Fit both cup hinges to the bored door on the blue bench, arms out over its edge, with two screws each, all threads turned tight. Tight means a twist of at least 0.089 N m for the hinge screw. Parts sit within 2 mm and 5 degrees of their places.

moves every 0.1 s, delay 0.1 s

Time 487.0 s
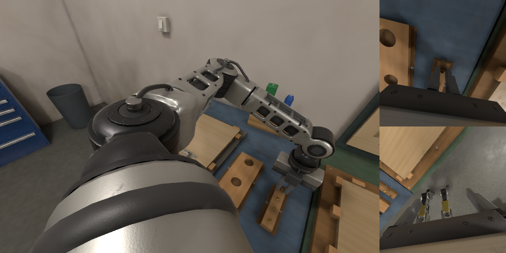C539 R592567214500600500531500405110e588523142 L578621313500600500577500436008e519539347 E572539

hold
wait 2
L500492500
L499484501
L498475502e494485504
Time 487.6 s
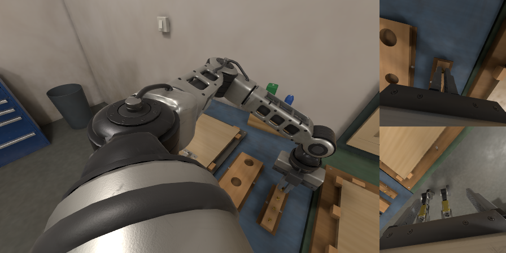C539 R592567214500600500531500405110e588523142 L578619313500600500576500436008e519539347 E572539

L494470504
L480477513
L465488523
L456497529
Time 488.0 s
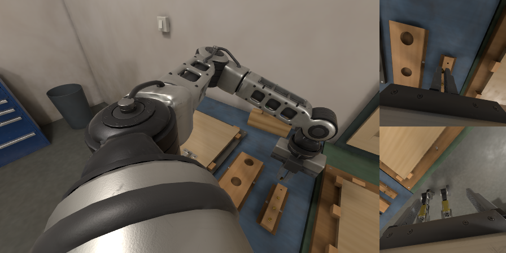C539 R592567214500600500531500405110e588523143 L572608317500600500577500436008e513533350 E572539

L454499529
L454500529
L455500530
L455501530
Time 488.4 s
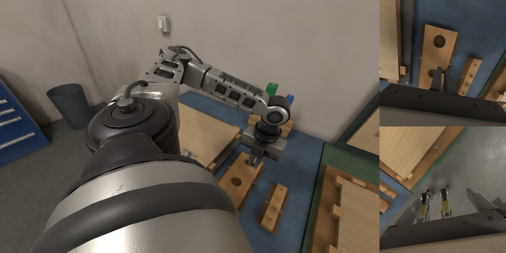C539 R592567214500600500531500405110e588523143 L552608330501600500577500436008e490534354 E572539

L454501529
L454500529
L454500530
L455500530
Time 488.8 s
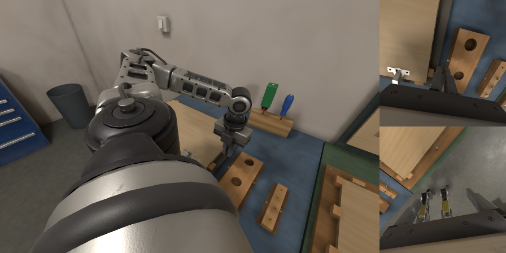C539 R592567214500600500531500405110e588523142 L533608342501600500576500436008e466535351 E572539

L455500530
L455500529e457504476
L454500529
L454501529
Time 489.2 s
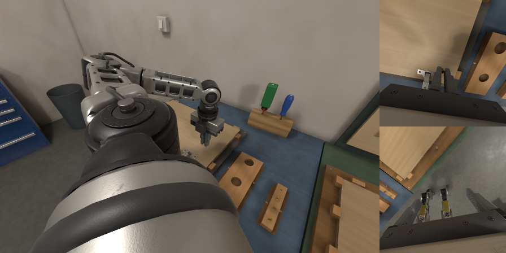C539 R592567214500600500531500405110e588523142 L513608355500600500577500436008e446536342 E572539

L454501530
L455500530e477501479
L455500530e482502482
L455500529e485501484
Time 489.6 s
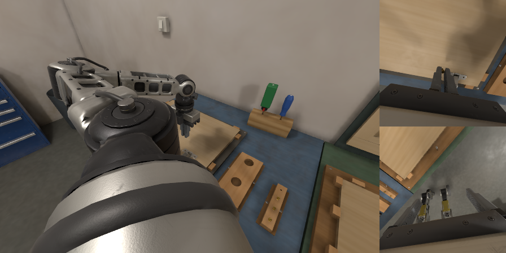C539 R592568214500600500531500405110e588524142 L493608367500600500577500436008e434536333 E572539

L455500530e488499487
L454500530e491501489
L454500530
L455500529
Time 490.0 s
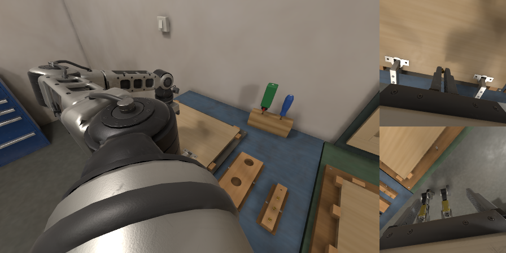C539 R592568214500600500531500405110e588524142 L474609380500600500577500436008e428537327 E572539

L455501529
L455500530
L455500529
L459504527e507507507
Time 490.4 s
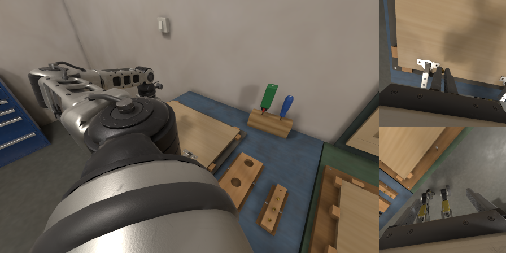C539 R592568214500600500531500405110e588524142 L454609392500600500577500436008e428538327 E572539

L466508522
L480513514
L493515506
L499511501
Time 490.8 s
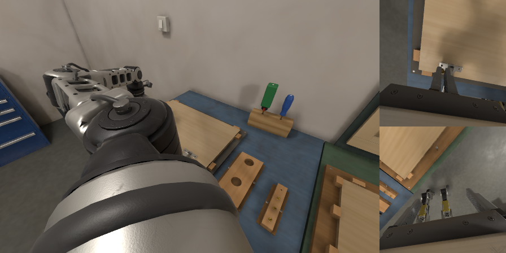C539 R592567214500600500531500405110e588523142 L442612400500600500577500436008e432540330 E572539

hold
hold
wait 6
L500503500
L500505499
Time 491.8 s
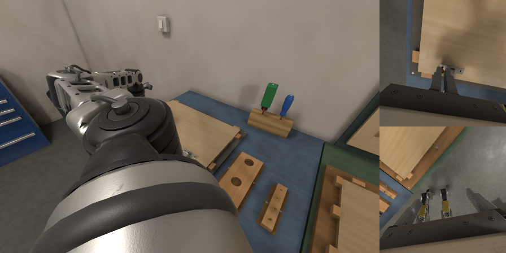C539 R592567214500600500531500405110e588523142 L442614400500600500577500436008e432540331 E572539

L500505499
L500504500500499500500
L500504500
L500504500
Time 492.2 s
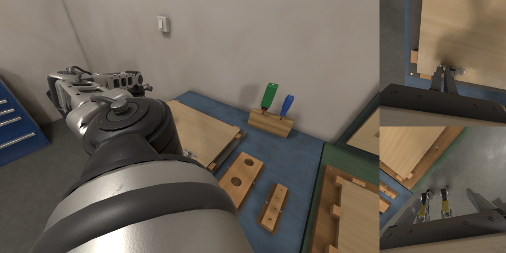C539 R592567214500600500531500405110e588523143 L442616399500600500577500436008e433541331 E572539

L500503500
L500503500
hold
hold
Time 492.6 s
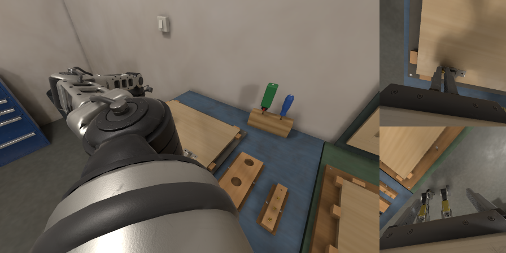C539 R592567214500600500531500405110e588523142 L442617399499600500577501436008e433542331 E572539

hold
L501500500500500499510
L501500500500500499509
hold
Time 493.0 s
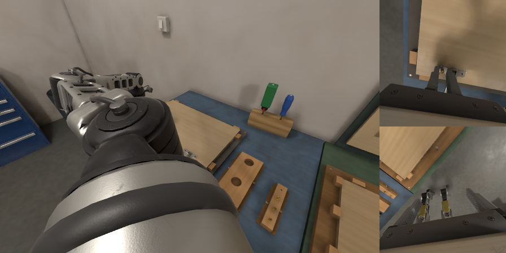C539 R592567214500600500531500405110e588523142 L442617400500600500577500436018e433542331 E572539

hold
L499496500
L499488500
L506483496
L516482488
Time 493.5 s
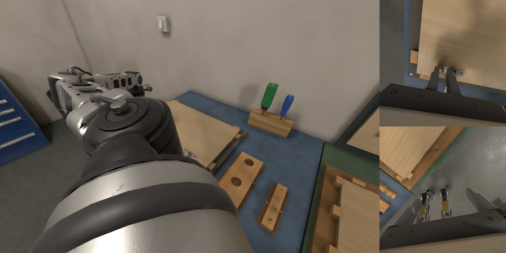C539 R592567214500600500531500405110e588523142 L442615399500600500577500436017e432541331 E572539

L527487479
L537494472
L543499469500500500503
L545500468e496499495
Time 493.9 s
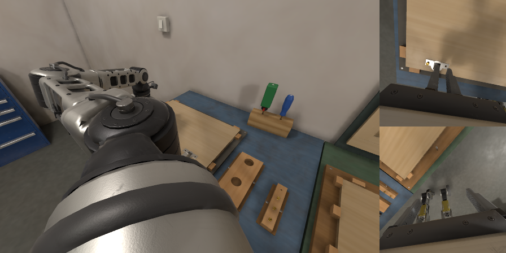C539 R592567214500600500531500405110e588523143 L453610392500600500577500436017e428537326 E572539

L545500467e497500496
L545500466e500499500
L545500467499500500500e504500505
L545500467
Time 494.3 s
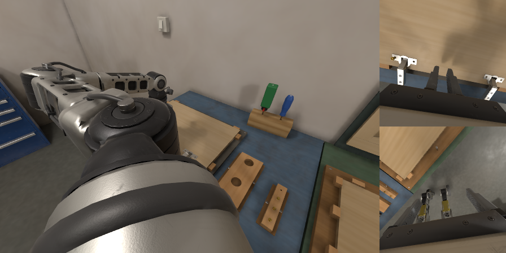C539 R592568214500600500531500405110e588524142 L472610378500600501577501436020e427537324 E572539

L545500467
L544501467
L545500468500500499503e517502518
L545500467e521505520
